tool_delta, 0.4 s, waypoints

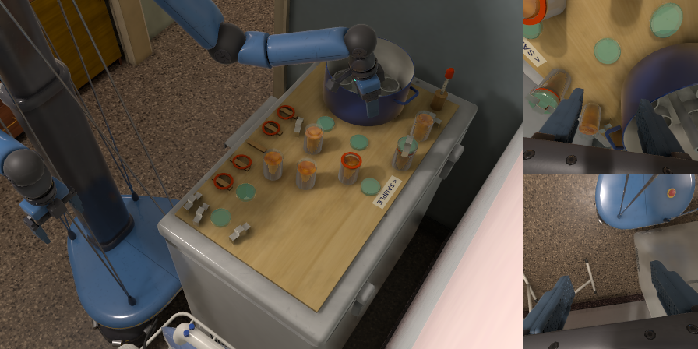R -490 1047 596, 0 100 0, 59 0 81, 94. L 272 983 919, 24 97 6, -23 0 97, 65. Base. Camera 2000, -1 82 57, 100 1 0

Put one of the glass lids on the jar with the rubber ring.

R500500500 L532485602500501500500 B500500500
